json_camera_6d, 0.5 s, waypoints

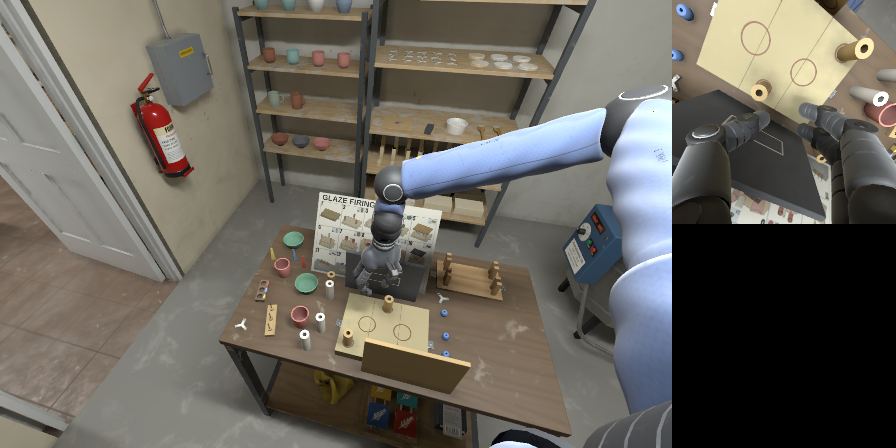R 122 185 910, -2 75 67, -97 15 -20, 36, tips 0 -30 176, 15 28 178, -15 28 178. Base. Camera 906, 0 -73 -68
{"arm": {"position": [0.122, 0.185, 0.910], "rotation": [0.253, 0.648, -0.718, -0.967, 0.153, -0.202], "gripper": 0.036, "thumb": [0.000, -0.030, 0.176], "index": [0.015, 0.028, 0.178], "middle": [-0.015, 0.028, 0.178]}, "base": [0.000, 0.000, 0.000]}

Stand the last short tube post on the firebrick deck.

{"arm": {"position": [-0.036, 0.115, 0.947], "rotation": [0.256, 0.556, -0.791, -0.966, 0.183, -0.184], "gripper": 0.036, "thumb": [0.000, -0.030, 0.176], "index": [0.015, 0.029, 0.178], "middle": [-0.015, 0.029, 0.178]}, "base": [0.000, 0.000, -0.001]}
